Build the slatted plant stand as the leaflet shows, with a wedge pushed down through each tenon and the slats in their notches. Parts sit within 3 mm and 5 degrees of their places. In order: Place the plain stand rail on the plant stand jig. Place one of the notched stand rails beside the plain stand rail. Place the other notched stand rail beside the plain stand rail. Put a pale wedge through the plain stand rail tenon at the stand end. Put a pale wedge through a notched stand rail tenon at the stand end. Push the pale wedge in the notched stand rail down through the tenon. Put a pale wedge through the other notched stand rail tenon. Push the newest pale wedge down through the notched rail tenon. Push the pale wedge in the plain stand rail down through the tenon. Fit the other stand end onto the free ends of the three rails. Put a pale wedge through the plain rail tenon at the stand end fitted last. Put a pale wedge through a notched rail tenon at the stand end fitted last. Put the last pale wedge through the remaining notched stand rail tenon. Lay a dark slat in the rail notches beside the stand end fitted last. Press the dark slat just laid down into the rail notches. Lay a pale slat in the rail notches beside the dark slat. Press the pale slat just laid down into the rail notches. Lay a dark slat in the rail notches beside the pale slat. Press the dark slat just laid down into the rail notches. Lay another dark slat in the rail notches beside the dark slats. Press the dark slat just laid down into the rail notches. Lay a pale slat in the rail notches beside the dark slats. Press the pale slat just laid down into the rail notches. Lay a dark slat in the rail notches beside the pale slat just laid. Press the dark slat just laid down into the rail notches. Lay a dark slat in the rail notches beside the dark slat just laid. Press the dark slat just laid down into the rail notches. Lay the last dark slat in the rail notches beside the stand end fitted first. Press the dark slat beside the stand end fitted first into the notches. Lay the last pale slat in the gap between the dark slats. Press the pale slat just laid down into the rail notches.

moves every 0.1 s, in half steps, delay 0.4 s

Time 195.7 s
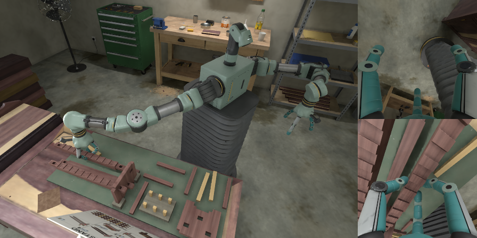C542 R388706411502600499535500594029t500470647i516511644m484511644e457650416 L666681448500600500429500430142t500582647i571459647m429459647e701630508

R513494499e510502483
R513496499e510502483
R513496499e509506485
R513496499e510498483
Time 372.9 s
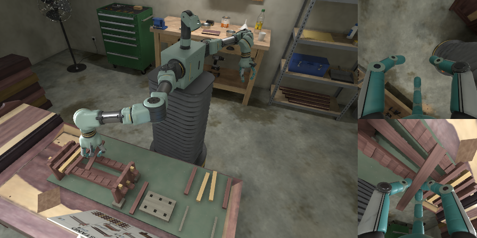C542 R397690397487599505403486522016t500479646i509510644m490510643e472628411 L620670554519597482437498422059t500537646i533481647m467481647e626625631

R496518502
hold
hold
hold
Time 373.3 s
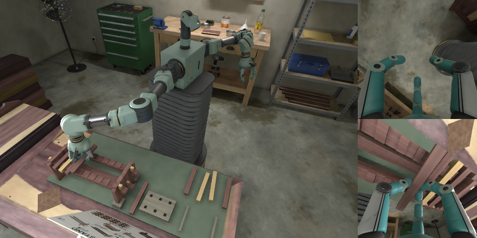C542 R388696396486599506407485534016t500479646i509510644m490510643e463631413 L620670554519597482437498422059t500537646i533481647m467481647e626625631

hold
hold
Ri498493497
hold
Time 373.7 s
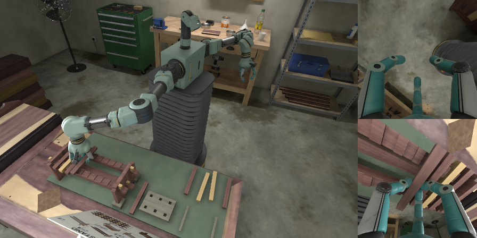C542 R388697396486599506407484534016t500479646i509510644m490510643e463631413 L620670554519597482437498422059t500537646i533481647m467481647e626625631

hold
hold
hold
R502502504
R502508504
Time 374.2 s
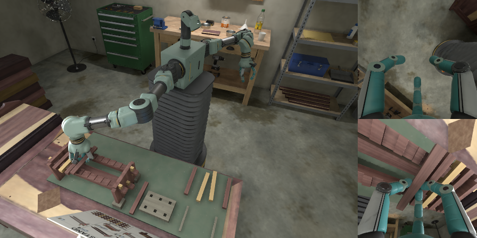C542 R388697396486599506407484534016t500479646i509510643m490510643e463631413 L620670554519597482437498422059t500537646i533481647m467481647e626625631

R502512504
R502512504
R503508503
R503504501t500508497i498495498m502496498
R503500501t500503499i499498499m501498499
Rt500499500i501500500m499500500
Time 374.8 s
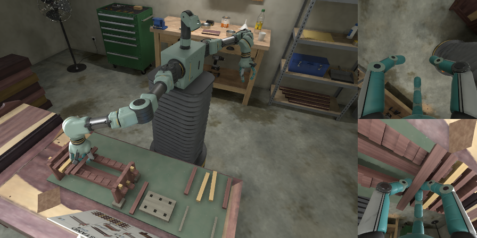C542 R388699396485599506407484534016t500479646i509510643m490510643e463632413 L620670554519597482437498422059t500537646i533481647m467481647e626625631

R501498502t500498500i502501500m498501500
Rt500497499i503501500m497501500
Rt500496499i504502500m496502500
Rt500498500
